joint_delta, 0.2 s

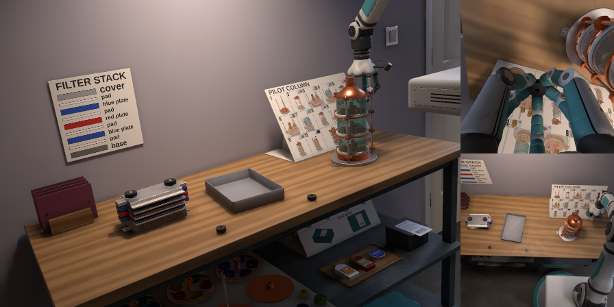R joints 13 40 94 0 46 -66, 626 -128 190, 0 -1 -100, 60 80 0, 20, tips 0 -17 145, 18 -5 145, 11 15 146, -11 15 145, -18 -6 146. Torso joints 797. Base. Camera -537 1117 515, 84 -46 -28, -51 -85 -12

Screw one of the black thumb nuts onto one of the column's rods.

R460447516505542372486t500512493i484504491m488485489r510487491l518505489 B500500500
